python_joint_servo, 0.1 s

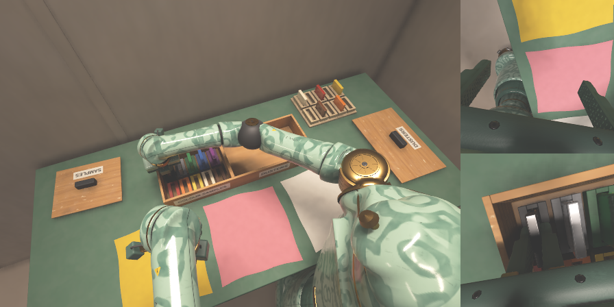R joints 86 34 -70 58 95 -113 122, 660 -370 49, 10 -24 -97, -91 -41 1, 12. L joints 133 4 -102 81 156 -105 105, 475 -31 256, 0 0 -100, 0 -100 0, 110. Torso joints 248. Base. Camera 356 78 870, 8 -54 -84, -99 -9 -4
right.servo_j([1.510, 0.599, -1.214, 1.005, 1.660, -1.966, 2.133])
right.gripper.move(0.012)
left.servo_j([2.325, 0.072, -1.780, 1.408, 2.719, -1.836, 1.840])
left.gripper.move(0.110)
torso.move(0.248)
base.move(0.000, 0.000, 0.000)

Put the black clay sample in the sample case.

right.servo_j([1.510, 0.598, -1.215, 1.006, 1.662, -1.968, 2.135])
right.gripper.move(0.027)
